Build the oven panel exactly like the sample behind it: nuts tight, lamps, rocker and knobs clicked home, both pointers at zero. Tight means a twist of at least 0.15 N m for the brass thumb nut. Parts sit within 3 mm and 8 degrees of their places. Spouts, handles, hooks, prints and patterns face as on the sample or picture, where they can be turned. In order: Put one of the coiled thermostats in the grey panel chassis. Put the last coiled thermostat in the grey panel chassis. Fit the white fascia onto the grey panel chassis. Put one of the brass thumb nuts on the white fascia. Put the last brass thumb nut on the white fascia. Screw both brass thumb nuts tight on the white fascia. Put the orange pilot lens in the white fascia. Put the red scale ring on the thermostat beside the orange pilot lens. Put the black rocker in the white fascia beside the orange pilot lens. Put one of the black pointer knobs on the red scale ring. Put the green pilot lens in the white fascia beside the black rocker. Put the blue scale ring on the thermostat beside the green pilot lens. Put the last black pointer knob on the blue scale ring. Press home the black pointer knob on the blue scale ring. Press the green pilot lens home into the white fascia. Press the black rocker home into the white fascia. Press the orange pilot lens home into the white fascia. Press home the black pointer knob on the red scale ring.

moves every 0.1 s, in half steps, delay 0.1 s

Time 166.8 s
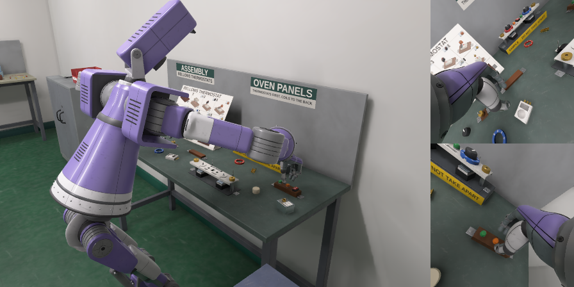C521 R576655545500600500577500564032t515523624i523571625m507570625r490541566e535584461 L450639633500600500409500458032t515477624i524430625m506430625r490460565e356570618

hold
R498506499t500502500i500499500m500499500
R498514499t501509498i500496499m500495498r500500498
R500522500t500502500i500499500m500498500r500499500
R500524500t501509498i500495499m500495499r500500498
R500522500t499497501i500500501m500501501r500500501
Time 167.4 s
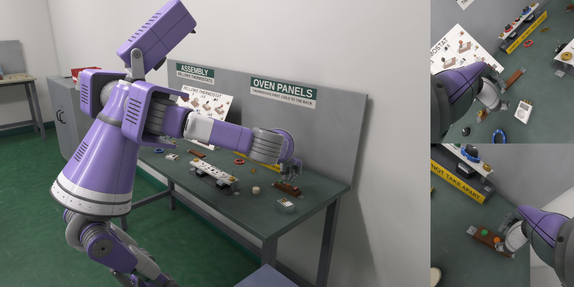C521 R576658545499600500577500564024t516529623i523568625m507567624r490540565e535585462 L450640633500600500409500458032t515477624i524430625m506430625r490460565e356570618

R500514500
hold
R500502500
R500502500
hold
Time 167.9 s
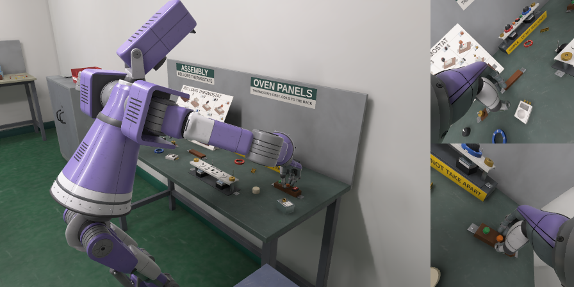C521 R576661545500600500577500564027t515526624i523568626m507567625r490540566e535586463 L450640633500600500409500458032t515477624i524430625m506430625r490460565e356570618

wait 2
Rt500505500i500493500m500495500
hold
Rt500505500i500493499m500499500
Rt500505500i500497499
Rt500504500i500498499
